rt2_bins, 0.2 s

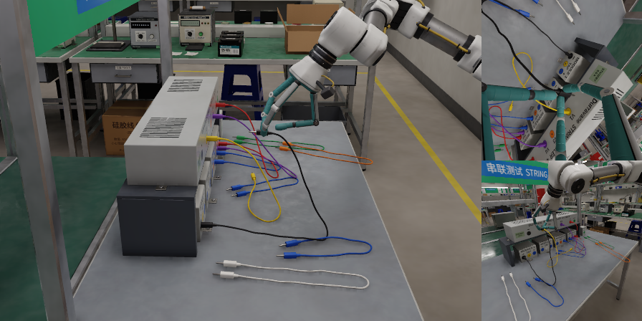R 728 -18 1028, 57 2 -82, 82 3 57, 12, tips 0 -16 168, 10 3 197, -10 3 196. Base. Camera 736 1152 1460, 4 -92 -40, -100 -4 0

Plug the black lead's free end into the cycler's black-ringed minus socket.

0 156 132 109 128 129 126 255 128 128 128 128 128 128 128 128 128 128 128 128
